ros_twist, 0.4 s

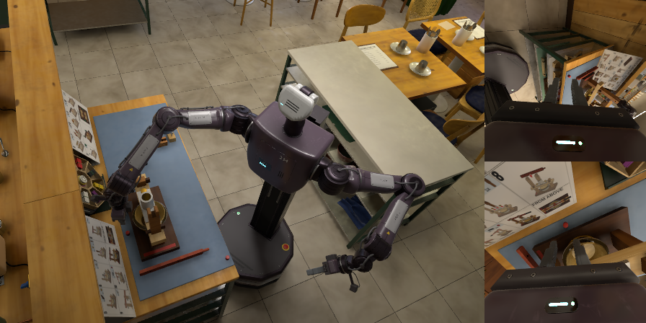R 594 -393 166, 0 0 -100, -77 -64 0, 32. L 311 350 210, 42 -58 -69, 64 -35 68, 23. Base. Camera 949 263 1490, -55 -27 -79, -58 80 13

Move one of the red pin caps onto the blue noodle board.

right_twist: {linear: {x: 0.001, y: -0.005, z: -0.129}, angular: {x: 0.00, y: 0.00, z: 0.00}}
right_gripper: {position: 0.032}
left_twist: {linear: {x: 0.000, y: 0.000, z: 0.000}, angular: {x: 0.00, y: 0.00, z: 0.00}}
left_gripper: {position: 0.023}
cmd_vel: {linear: {x: 0.000, y: 0.000}, angular: {z: 0.000}}
